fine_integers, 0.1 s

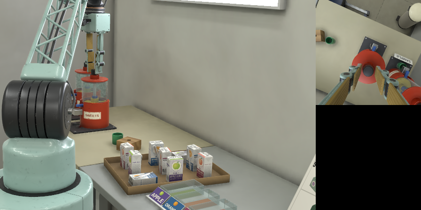R 963 446 273, 0 0 -100, 32 95 0, 44. Base. Camera -869 -736 625, 88 41 -23, 43 -90 3
96346,44551,27329,-5165,-30973,26,4407,0,0,0

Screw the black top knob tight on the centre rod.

96353,44543,27250,571,-31401,29,4410,-6,3,2
